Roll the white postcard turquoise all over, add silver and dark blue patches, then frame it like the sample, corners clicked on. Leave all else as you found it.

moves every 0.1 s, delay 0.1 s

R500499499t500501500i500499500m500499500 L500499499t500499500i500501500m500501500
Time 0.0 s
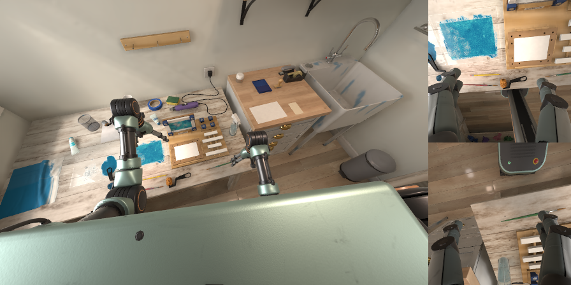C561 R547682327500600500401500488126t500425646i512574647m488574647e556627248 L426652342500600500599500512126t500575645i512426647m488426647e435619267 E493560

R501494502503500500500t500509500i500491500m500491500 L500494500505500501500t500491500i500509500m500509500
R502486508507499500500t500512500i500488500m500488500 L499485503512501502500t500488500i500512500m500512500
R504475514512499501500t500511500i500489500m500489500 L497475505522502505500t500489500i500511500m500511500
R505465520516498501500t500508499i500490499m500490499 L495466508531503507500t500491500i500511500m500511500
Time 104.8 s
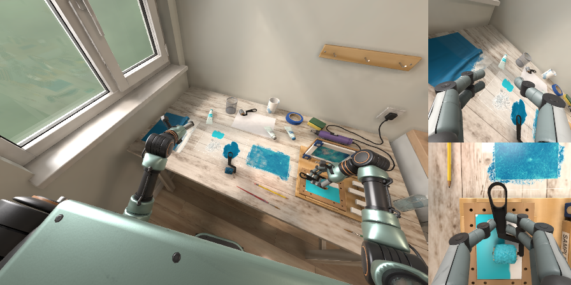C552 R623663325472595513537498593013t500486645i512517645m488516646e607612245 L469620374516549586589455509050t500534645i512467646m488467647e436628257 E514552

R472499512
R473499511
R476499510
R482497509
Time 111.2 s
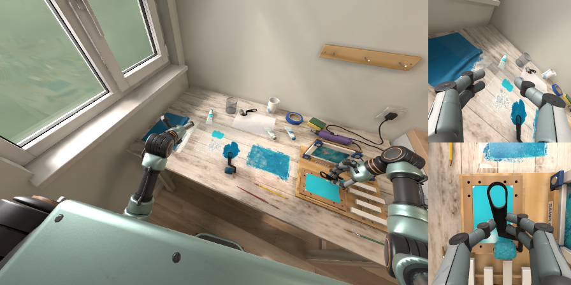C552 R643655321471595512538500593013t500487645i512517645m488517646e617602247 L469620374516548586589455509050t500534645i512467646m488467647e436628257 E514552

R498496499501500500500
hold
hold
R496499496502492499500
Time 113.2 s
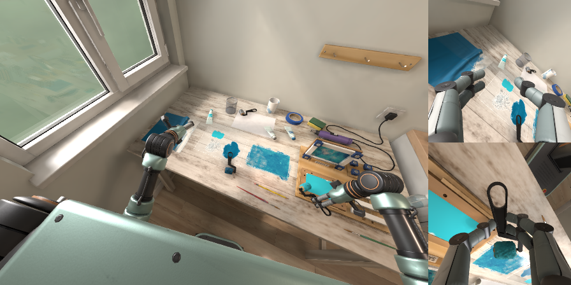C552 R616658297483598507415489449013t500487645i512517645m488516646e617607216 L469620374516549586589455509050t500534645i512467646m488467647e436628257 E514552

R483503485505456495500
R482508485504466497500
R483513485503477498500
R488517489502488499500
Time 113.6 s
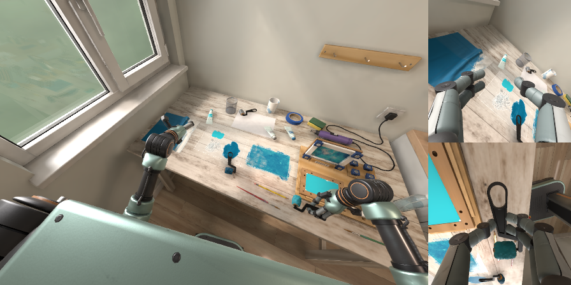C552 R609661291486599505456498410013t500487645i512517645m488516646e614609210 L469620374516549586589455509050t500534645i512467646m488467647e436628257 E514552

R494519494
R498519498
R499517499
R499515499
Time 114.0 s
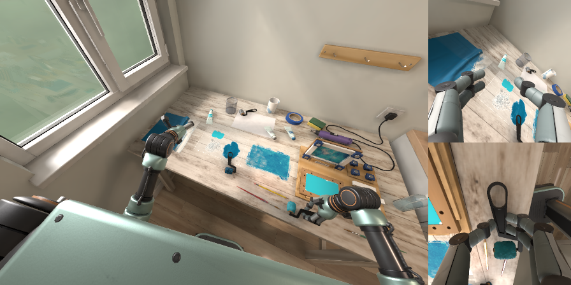C552 R607669289486599505462499408013t500487645i512517645m488516646e608612207 L469620374516549586589455509050t500534645i512467646m488467647e436628257 E514552

R500513499
R499507499
hold
hold
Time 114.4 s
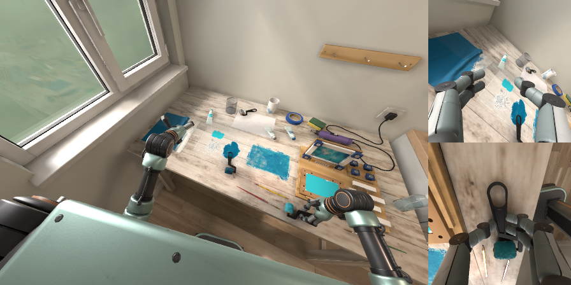C552 R607674289486599505462499408013t500487645i512517645m488516646e605615207 L469620374516549586589455509050t500534645i512467646m488467647e436628257 E514552

hold
Rt500515493i500487495m500488496
Rt500501500i500499500m500499500
Rt500498500i500501500m500501500
R500499500t500498500i500503500m500503500
Rt500497500i500503500m500504500
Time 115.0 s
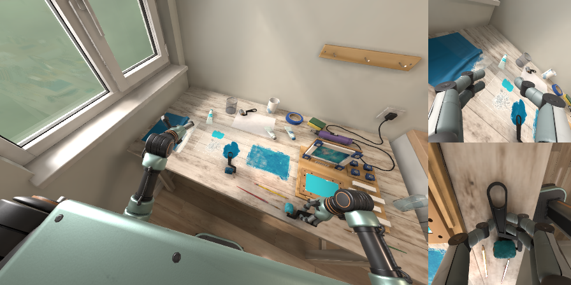C552 R607674289486599505461499408017t500484646i512519646m488518647e605615207 L469620374516549586589455509050t500534645i512467646m488467647e436628257 E514552

Rt500490499i500508500m500508499
R499499499m500506500
Rt500493500i500504501m500504500
Ri500500501
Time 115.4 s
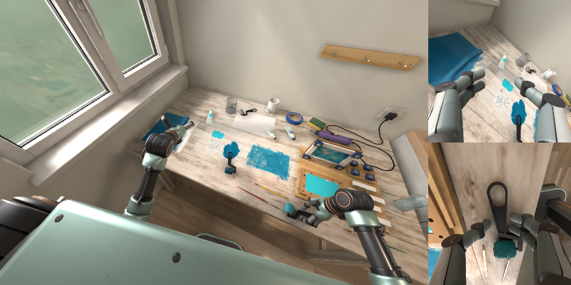C552 R607674289486599505461499408033t500475645i512526646m488525646e605615207 L469620374516549586589455509050t500534645i512467646m488467647e436628257 E514552

hold
R500494499
R500486500
R500477500
R499470500
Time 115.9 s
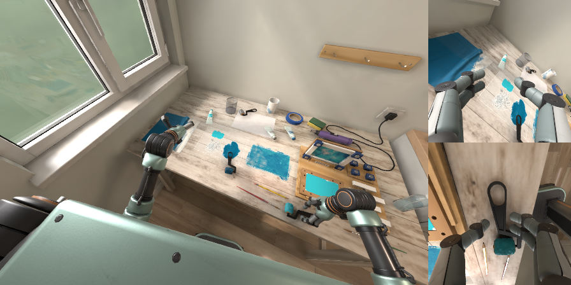C552 R607671289486599505461499408034t500474646i512525647m488525647e606614207 L469620374516549586589455509050t500534645i512467646m488467647e436628257 E514552

R499469504503502499500
R498472512507506497500
R496473522513510495500
R494471531518513494500
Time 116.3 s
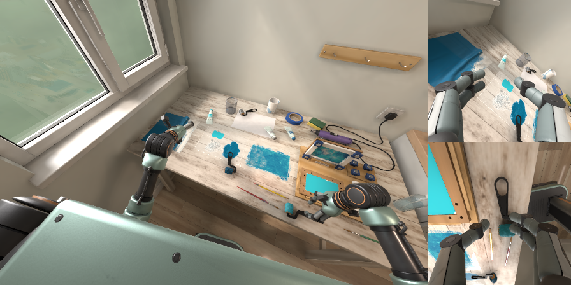C552 R606658293490599513456507411034t500474646i512525647m488525647e613608206 L469620374516549586589455509050t500534645i512467646m488467647e436628257 E514552

R493467537521515495500
R493465540524516495500
R493466541525516496500
R493466541525515497500
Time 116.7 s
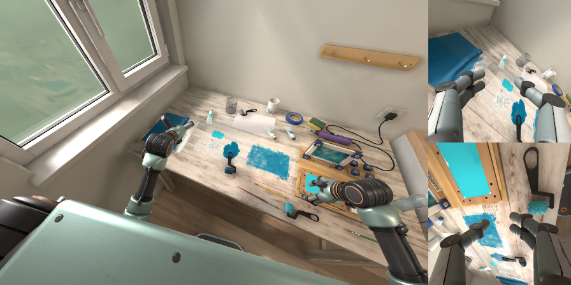C552 R605645308502591541441534427034t500474646i512525647m488525647e610611207 L469620374516549586589455509050t500534645i512467646m488467647e436628257 E514552

R493466541525514497500
R493467541526514498500
R493469538525512499500
R494473532521510500500
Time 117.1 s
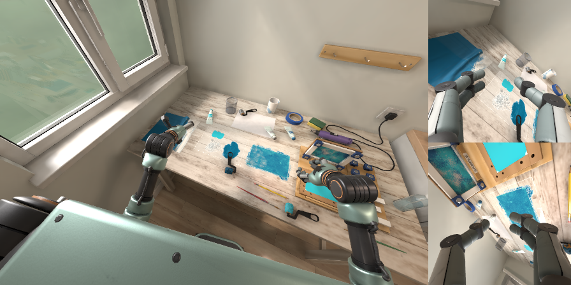C552 R602631327517570569430558459034t500474646i512525647m488525647e592623214 L469620374516549586589455509050t500534645i512467646m488467647e436628257 E514552

R496479524517507500500
R497486517512505500500
R499492509507503500500
R499496503503501500500
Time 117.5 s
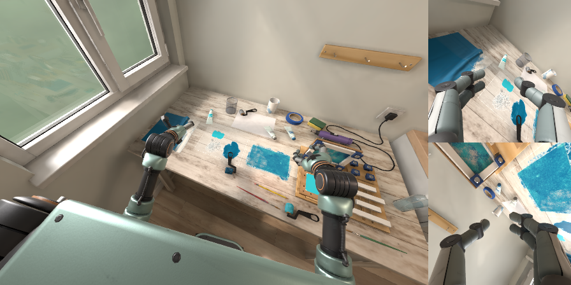C552 R601621339527550582426566484034t500474646i512525647m488525647e574628221 L469620374516549586589455509050t500534645i512467646m488467647e436628257 E514552

hold
hold
hold
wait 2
B503501495
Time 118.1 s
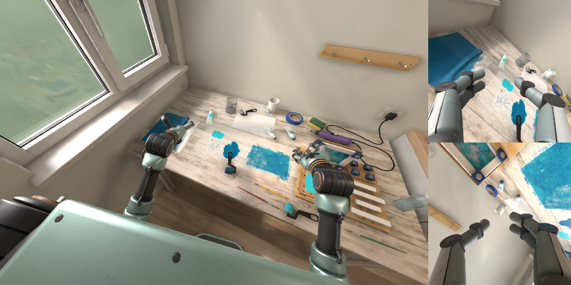C552 R601620340527549583426566485034t500474646i512525647m488525647e573628222 L469620374516549586589455509050t500534645i512467646m488467647e436628257 E514552

B508503485
B514505474
B519507464
B525509454
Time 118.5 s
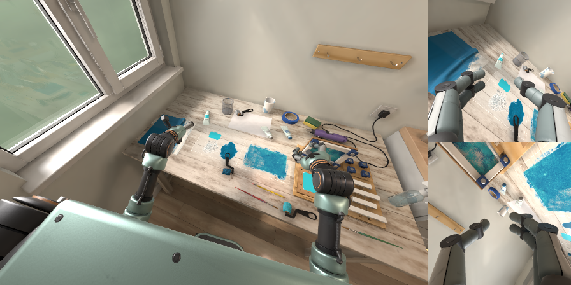C552 R601620340527548583426566485034t500474646i512525647m488525647e573628223 L469620374516548586589455509050t500534645i512467646m488467647e436628258 E514552

B529511446
B533512438
B537513432
B539513427
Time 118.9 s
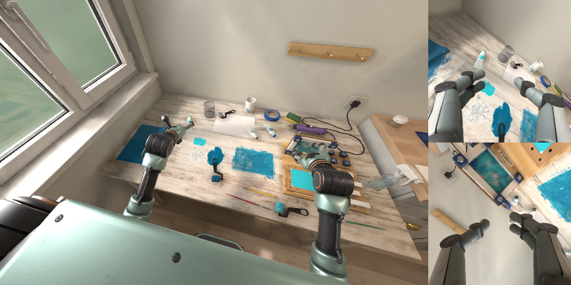C552 R601620340527549583426566485034t500474646i512525647m488525647e573628222 L469620374516548586589455509050t500534645i512467646m488467647e436628257 E514552

R501500500 B541513425
B543514421
B543514421
B542514421
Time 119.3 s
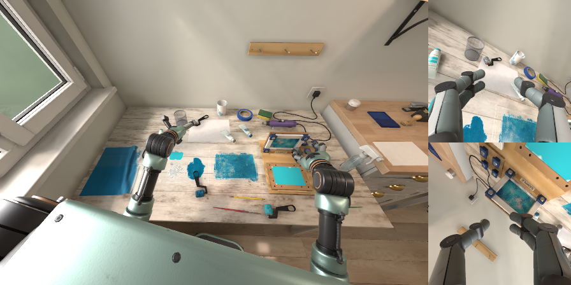C552 R601620340527549583426566485034t500474646i512525647m488525647e574628222 L469621374516549586589455509050t500534645i512467646m488467647e437628257 E514552

B540513425
B539513426
B536512433
B533511438
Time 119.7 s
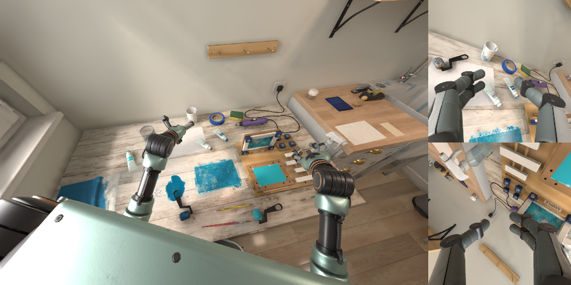C552 R601620340527549583426566485034t500474646i512525647m488525647e574628221 L469621374516549586589455509050t500534645i512467646m488467647e437628256 E514552

B529510446
B524509454
B518507465
B514505474
